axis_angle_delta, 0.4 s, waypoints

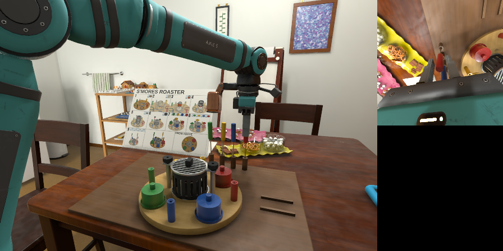R 722 -346 149, 0 0 -100, -99 -10 0, 30. Camera 36 -459 359, 87 41 -27, 42 -91 -3

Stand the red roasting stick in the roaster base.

position: 0.1 0.0 -0.1; gripper: 1.1
